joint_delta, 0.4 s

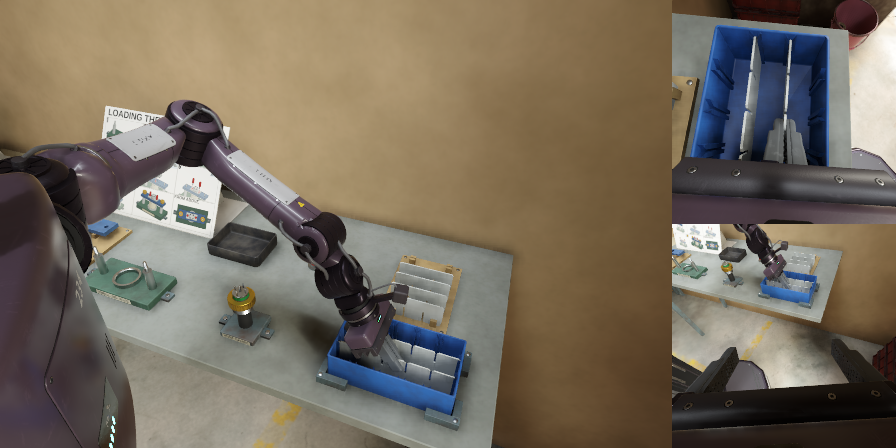R joints 37 126 -53 127 -13 55 -113, 363 -300 317, 26 78 -57, 95 -32 0, 110. L joints 83 52 -113 102 -29 -11 -92, 536 140 49, 40 -38 -84, -69 -72 0, 1. Torso joints 811. Base. Camera 243 -303 735, 30 76 -58, 93 -37 0

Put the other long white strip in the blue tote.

R499499501499500500500500 L501499500499497501501521 B500500500
